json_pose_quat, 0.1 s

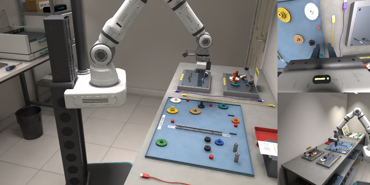R 555 -44 112, 0 0 -100, 33 94 0, 27. Base. Camera 174 -1234 615, 5 91 -42, 100 -5 0
{"arm": {"position": [0.555, -0.044, 0.112], "rotation": [0.001, -0.167, -0.986, -0.001], "gripper": 0.027}, "base": [0.000, 0.000, 0.000]}

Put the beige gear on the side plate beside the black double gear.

{"arm": {"position": [0.535, -0.095, 0.108], "rotation": [0.002, -0.167, -0.986, 0.002]}}
